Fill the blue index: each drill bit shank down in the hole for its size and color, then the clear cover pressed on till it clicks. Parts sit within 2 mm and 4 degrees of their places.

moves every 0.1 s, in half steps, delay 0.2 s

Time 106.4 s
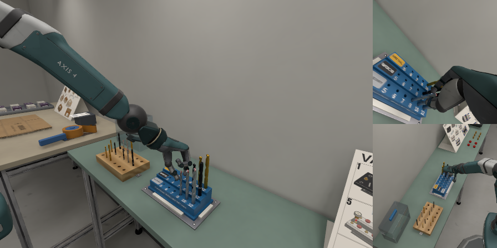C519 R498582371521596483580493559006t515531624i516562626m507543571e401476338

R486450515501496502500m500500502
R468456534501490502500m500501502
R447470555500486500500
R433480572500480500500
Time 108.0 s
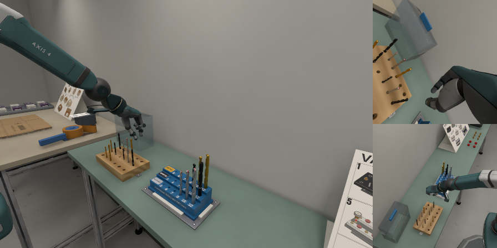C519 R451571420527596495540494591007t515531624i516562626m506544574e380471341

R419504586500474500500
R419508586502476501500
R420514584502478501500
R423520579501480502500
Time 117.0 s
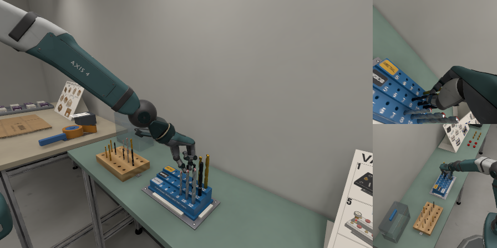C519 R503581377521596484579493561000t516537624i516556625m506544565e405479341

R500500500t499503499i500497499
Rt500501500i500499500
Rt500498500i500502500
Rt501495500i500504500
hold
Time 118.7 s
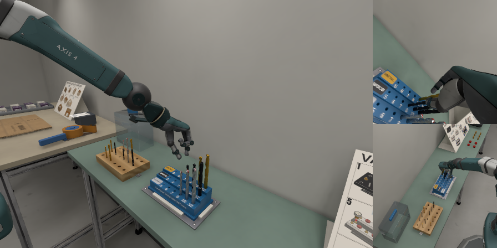C519 R497570382522596485576492565006t515532624i515562626m506544573e398475339

R414502583500476500500
R414506583501476502500m500500501
R412508584501476502500
R412506584501474502500
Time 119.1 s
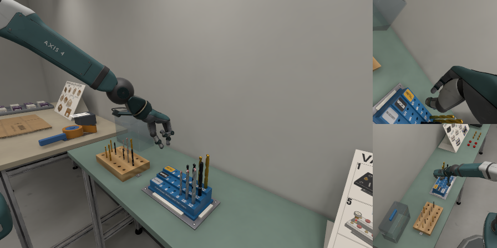C519 R481569398525596488564493576006t515532624i515562626m506544574e389472340

R411508586501474502500
R411508586501474502500
R411512586501474502500
R412516584502474499500
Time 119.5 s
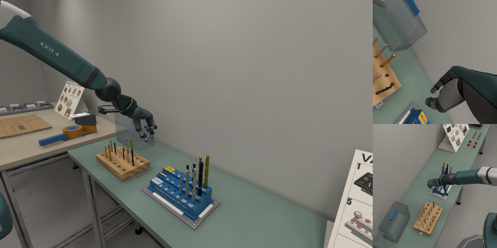C519 R463570414526596492550493587006t515532624i515562626m506544574e384472342

R413520582502476499500
R425528570501478502500
R441538555501484502500
R463546536500490500500
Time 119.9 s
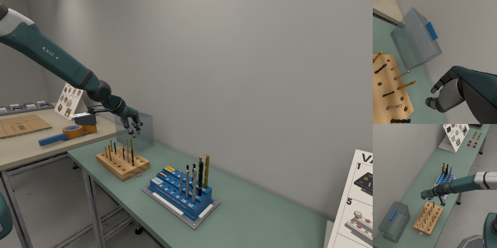C519 R446573430527596498533493594006t515532624i515562626m506544574e382472346

R480550518
R492544507
R496534501502500499500
R498520501
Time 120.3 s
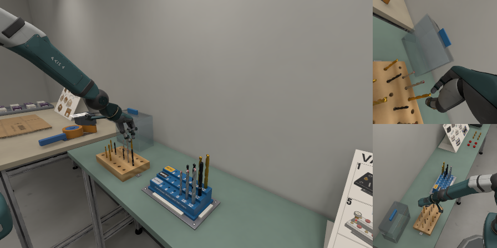C519 R440583436527596499527493596006t515532624i515562626m506544574e384474352

R498508501
hold
hold
hold
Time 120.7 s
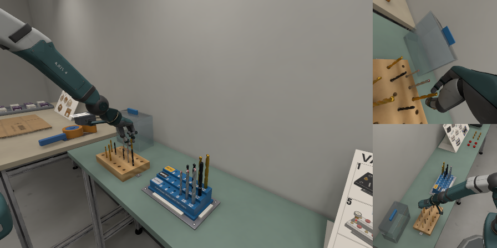C519 R440586436527596500527493596006t515532624i515562626m506544574e386475355

R501500502t500504500i501494500
R501498502
Rt500504500i501494500
Rt500504500i501494499
Rt499500500i500496500
Rt500503499i500495498m500500499
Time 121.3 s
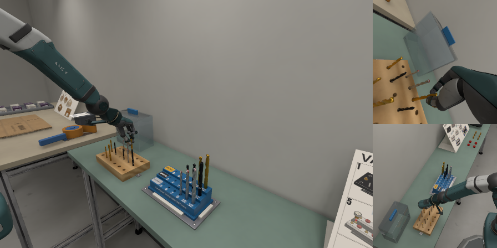C519 R440586437527596500527493596000t515535624i516557626m506544574e386475355

Rt501506498i501493497m500500497
Rt501507498
R500498500t501509498i501494498m500500497
R500492500m500500497
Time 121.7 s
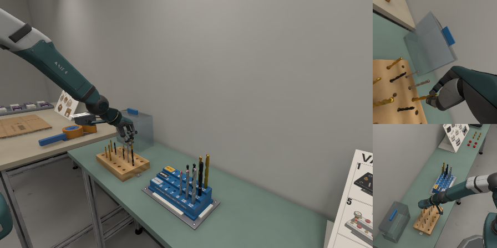C519 R440586437527596500527493596000t515535624i516554625m506544572e386475355

R500484500i501493498m500500497
R500478500t501507498m500500497
R500464500
R500452500m500500497
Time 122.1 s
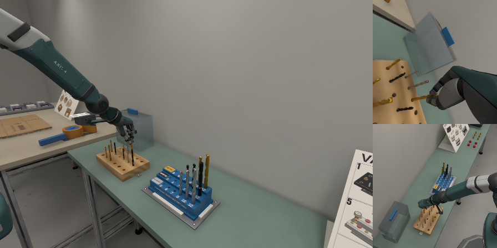C519 R440585436527596500527493596000t515536624i516555626m506544569e385475354

R508446493500502500500
R522448483500506500500
R548454463500514500500
R572464446498520501500
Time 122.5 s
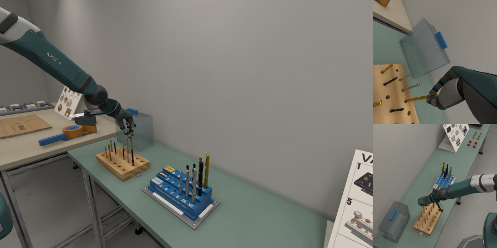C519 R441574436527596499528492596000t515536624i516554626m507544566e382472348

R585472436498524501500
R590480430500524500500
R593484427500524500500
R595488426499524498500
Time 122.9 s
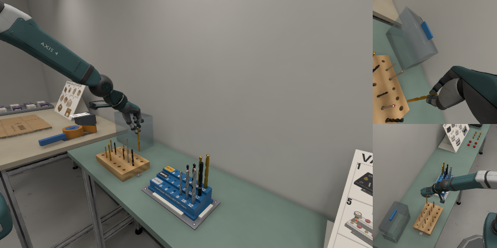C519 R453568427526596496539493592000t515536624i516554626m507544565e382472344

R595490426499524498500
R595492424500524500500
R595490424500524500500
R597490424499522498500
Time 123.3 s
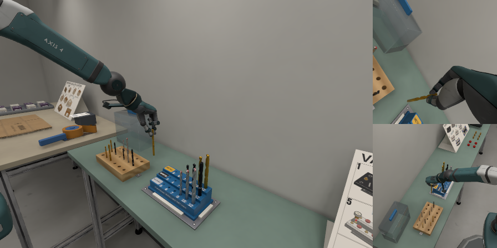C519 R473565411525596491557493582000t515536624i516554626m507544565e387472342

R597494424499522498500
R593498425500522500500
R588504429500520500500
R580510433498516499500
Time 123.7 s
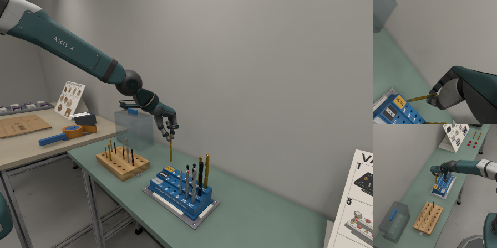C519 R490563398524596488568493573000t515536624i516554626m507544565e393474342

R562522449499512498500
R542530465499508498500
R522530481
R508522491
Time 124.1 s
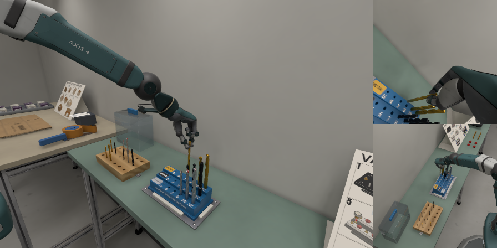C519 R506565386521596485576493564000t515536624i516554626m507544565e402477342

hold
R499504498
hold
hold
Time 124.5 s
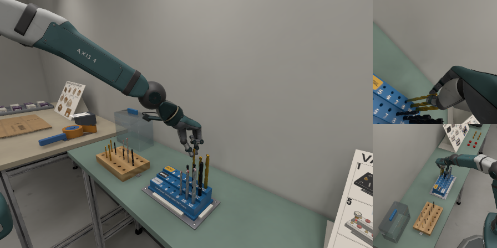C519 R509570383522596484577493563000t515536624i516554626m507544565e405479342

R496504499
R492508500
R496508501
R502506499
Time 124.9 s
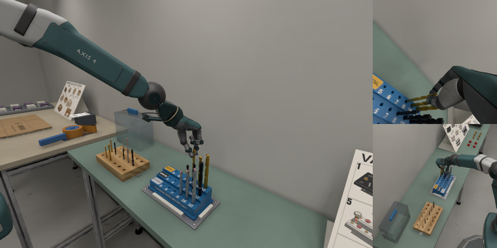C519 R508570383522596484577493563000t515536624i516554626m507544565e405479342

R504508499
R504508499
hold
R502502499
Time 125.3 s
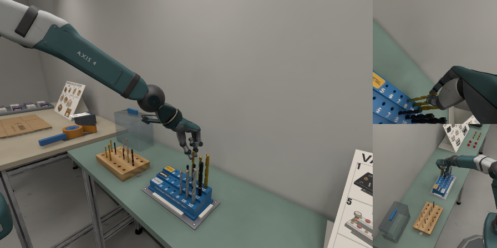C519 R508572383522596484577493563000t515536624i516554626m507544565e405479342

Rt502507498i501493498m500501499
hold
R500500500
R500508500
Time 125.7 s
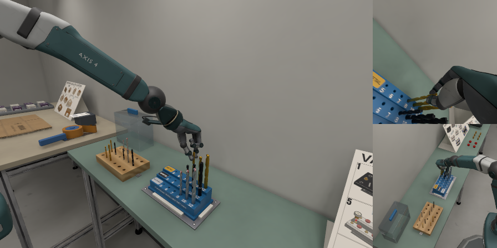C519 R508573383522596484577493563000t515536624i516555626m507544565e406479342

R500516500
R499520498
R499520498
R500520500
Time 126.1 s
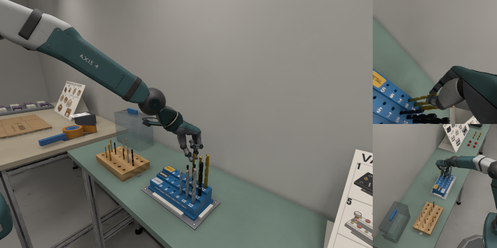C519 R508575383522596484577493563000t515536624i516555626m507545565e407480343

R500516500
R500508500
hold
R500502500
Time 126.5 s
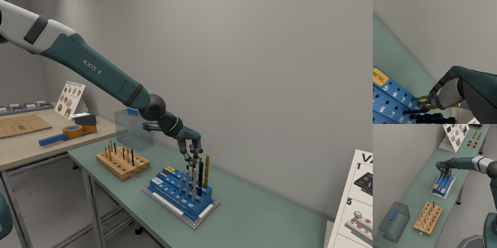C519 R509579383522596484577493563000t515536624i516555626m507545565e408481343

hold
Rt501506498i501495498
Rt500502500i500498500
Rt500499500i500501500
Rt500496500i499503500
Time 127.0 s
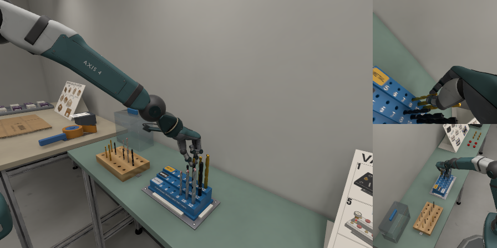C519 R509579383522596484577493563000t515536624i516555626m507545565e408481343

Rt500494500i499504499
Rt500495500i499509499m500499504
Rt500498500m500500506
Rt500501500i500504499m500499507
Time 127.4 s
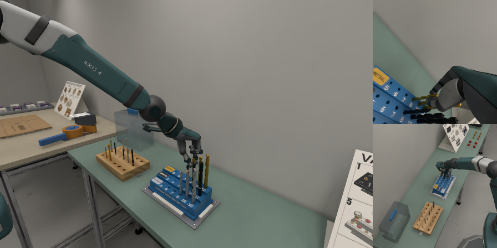C519 R509579383522596484577493563005t515531625i516558626m507545565e409481343

R500496500
R500486500i500499500m500499503
R500474500t500501500
R498458501m500500502
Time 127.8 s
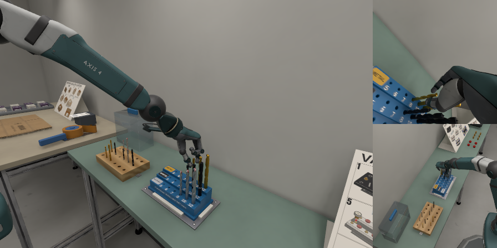C519 R509579383522596484577493563006t515531625i516562625m507544572e408481343

R492450507
R469454524500494500500
R446468543500488500500
R426482559500484500500
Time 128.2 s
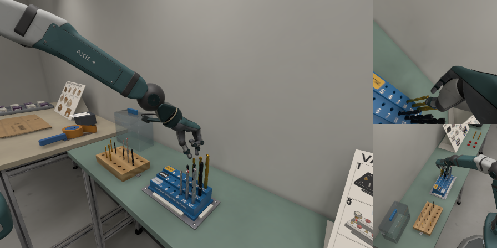C519 R507570384522596484577493564005t515532625i515562625m507543574e405479342

R415494566500482500500
R411502572501480502500
R409508574501478502500
R407510575501478502500
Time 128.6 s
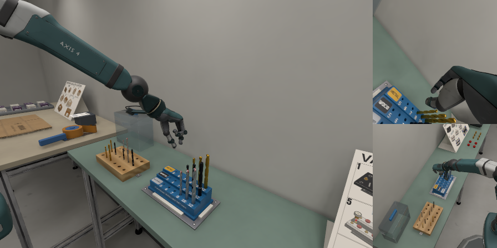C519 R489567398524596488567493574005t515532625i515562625m507543574e393474342

R407512575500476500500
R407510575500476500500
R405512576501476502500
R406512577501476502500
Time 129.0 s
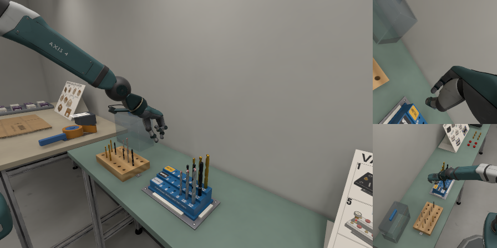C519 R473569410526596491556493583005t515532625i515562625m507543574e388473343

R406512577501474502500
R405516576501474502500
R407518575501476502500
R411522572501476502500
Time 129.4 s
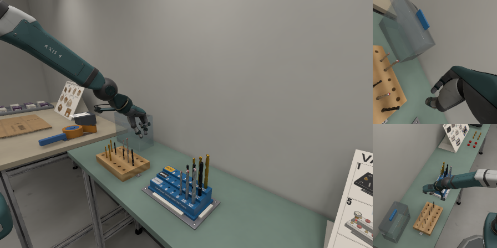C519 R455571425527596495540493591005t515532625i515562625m507543574e384472345

R416528568502478499500
R430536554502482499500
R449544540501488502500
R471550523501494502500
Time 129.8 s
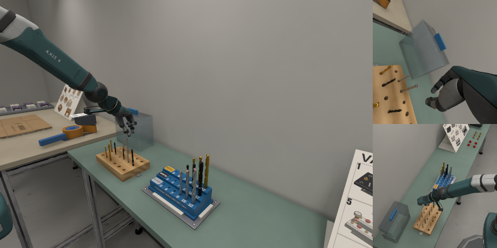C519 R438576438527596500525493597005t515532625i515562625m507543574e382473350

R488550510
R496538501
R498524501
R498512501
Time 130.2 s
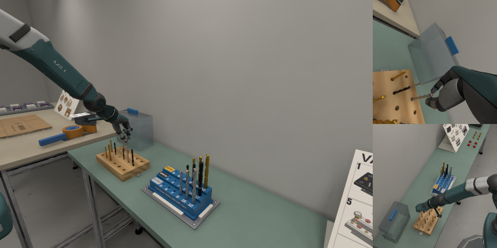C519 R433586442527596501521493597005t515532625i515562625m507543574e384476356

hold
hold
R500500500
Rt500506500i500496500
R501500502
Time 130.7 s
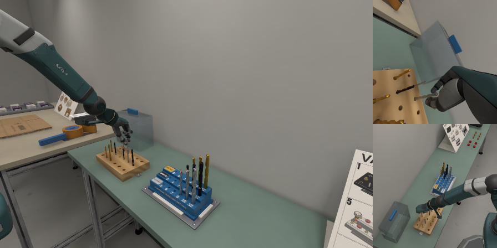C519 R433588442527596501521493597005t515532625i515562625m507543574e385476358

Rt500506500i501495500
Rt500505500i501495500
Ri500497500
Rt500504498i500497498m500500499
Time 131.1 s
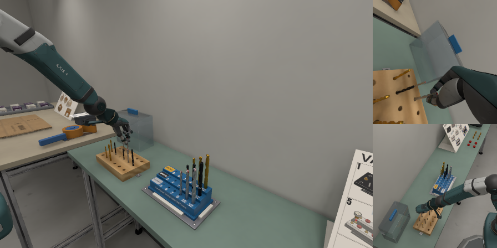C519 R433588442527596501521493597000t515538625i516557626m507543574e385477358

Rt501506497i501494497m500500497
hold
Rt501508498i501493498m500500497
R500496500i501493499m500500497
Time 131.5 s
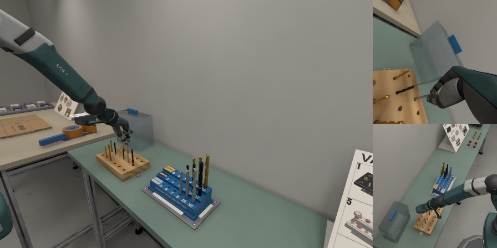C519 R433588442527596501521493597000t515539624i516557625m507544572e385477358

R500492500m500500497
R500486500
R500478500m500500497
R500462500
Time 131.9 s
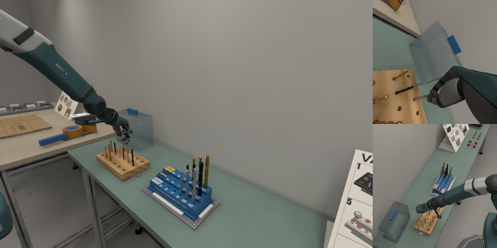C519 R433587442527596501521493597000t515539625i516557626m507544569e385476358

R502450499
R507446490500502500500
R520450477500506500500
R542460452500512500500
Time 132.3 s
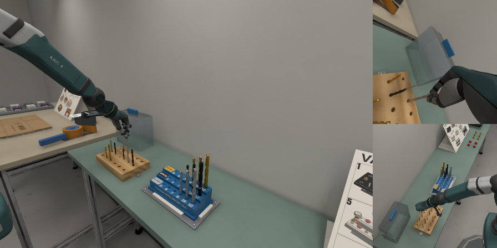C519 R433579442527596501521493597000t515539625i516556626m507544566e383474354

R563470432500520500500
R574480418500524500500
R579488412498524501500
R580494410498526501500
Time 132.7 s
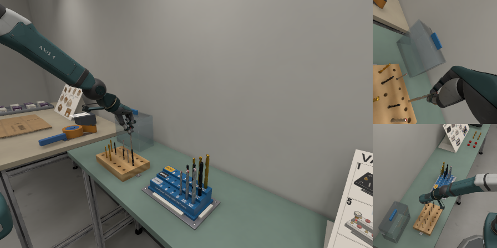C519 R442571432527596499532492595000t515539625i516556626m507544566e380472346

R582496409500526500500
R584496409499526498500
R584498409499526498500
R583498407498528501500
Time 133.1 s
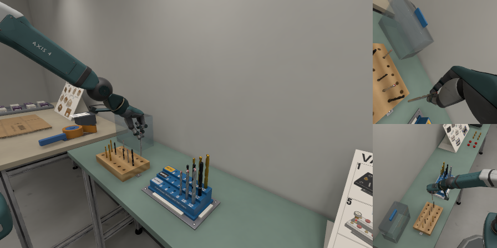C519 R458570414526596494549493587000t515539625i516556626m507544566e381471340

R583498407498528501500
R583500407499526498500
R581504408499526498500
R578510411498524499500
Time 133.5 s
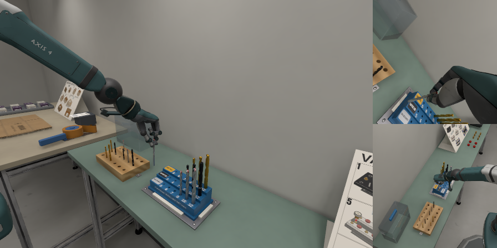C519 R474569396523597489564493576000t515539625i516556626m507544566e384471338

R572518419498520499500
R554528436499516498500
R537534454499512498500
R519530474
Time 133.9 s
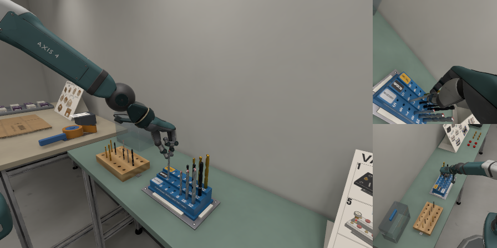C519 R489572380522596485575493565000t515539625i516556626m507544566e390472337

R509522489
R503512495
R499504498
hold
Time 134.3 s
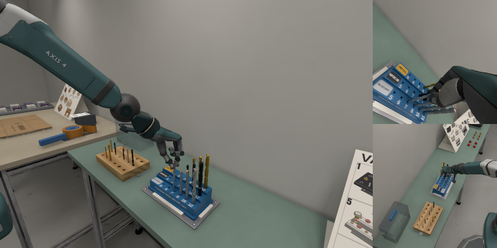C519 R492577376522596484578493563000t515539625i516556626m507544566e395474338

R500500500
hold
R502502499
R502504499
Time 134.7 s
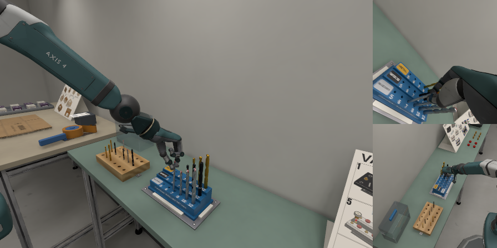C519 R492578376522596484578493563000t515539625i516556626m507544566e396474338

R504506499
R504506499
R504506499
R504508501
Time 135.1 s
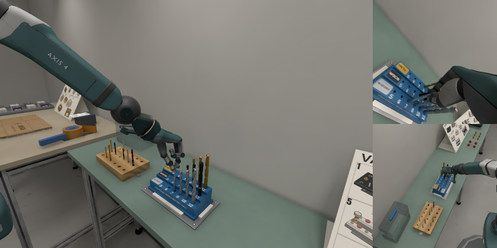C519 R493579376522596484578493562000t515539625i516556626m507544566e397475338

hold
R502502499
hold
hold
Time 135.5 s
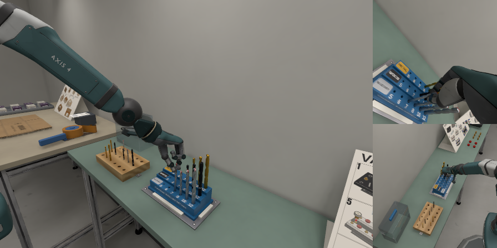C519 R494580376522596484578493562000t515539625i516556626m507544566e398475339

R498508501
R494516500
R494522500
R498522499t501506498i501492497m500501499
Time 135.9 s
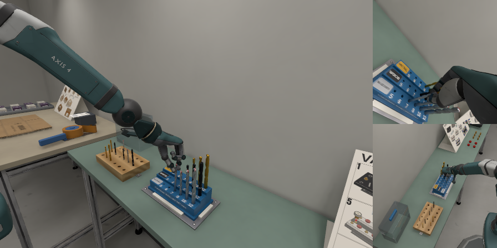C519 R493581376522596484578493562000t515539625i516556626m507544566e398475339

R500520500
R500516500
Rt501505499i501496499
Rm500499501
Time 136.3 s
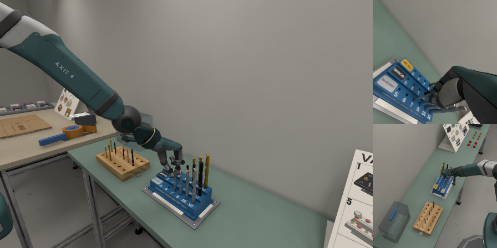C519 R493585375522596484578493562000t515538625i516555625m507545566e400476340

Rm500499502
Rt501506498
Rt500504499i500496499
Rt500501500i500499500m500500499
Rt500498500i500501500
Rt500497500i500503500
Rt500495500i499505500
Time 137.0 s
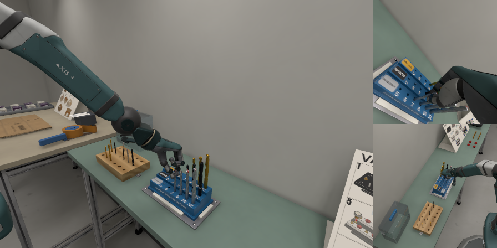C519 R493586375522596484578493562000t515538625i516557626m507544567e401476340

Rt500494499i499506499m500500502
Rt500496499i499502499m500500505
hold
R500498500m499500505
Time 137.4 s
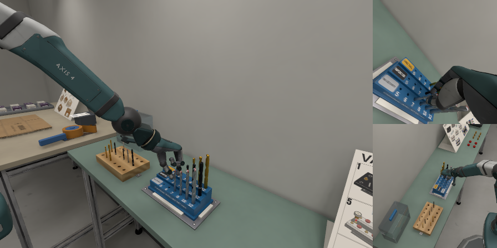C519 R493586375522596484578493562004t515534625i516561626m507544567e401476340

R500488500m499500502
R500472500m500500502
R498456501t500501500m500500502
R492448507500498500500
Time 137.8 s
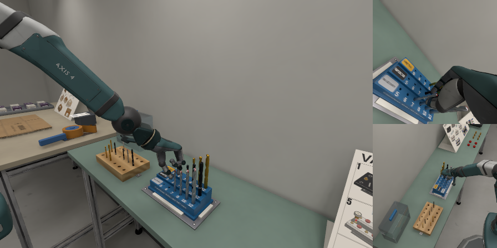C519 R493585375522596484578493562006t515532624i515562625m506544573e400476340

R470452527500492500500
R446464549501486502500
R425478566501482502500
R417490572500478500500
